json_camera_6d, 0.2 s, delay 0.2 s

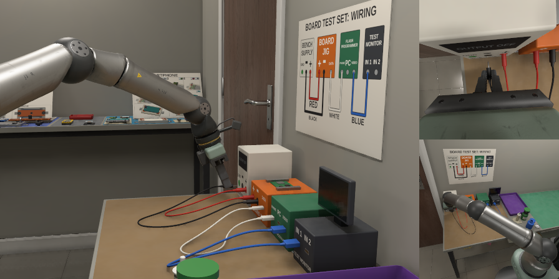R 47 123 1196, 36 91 21, 19 15 -97, 10. Camera 365, 0 -99 -16
{"arm": {"position": [0.047, 0.123, 1.196], "rotation": [0.913, -0.392, 0.115, 0.187, 0.152, -0.970], "gripper": 0.010}}

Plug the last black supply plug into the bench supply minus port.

{"arm": {"position": [0.052, 0.125, 1.197], "rotation": [0.911, -0.394, 0.117, 0.191, 0.154, -0.969], "gripper": 0.000}}
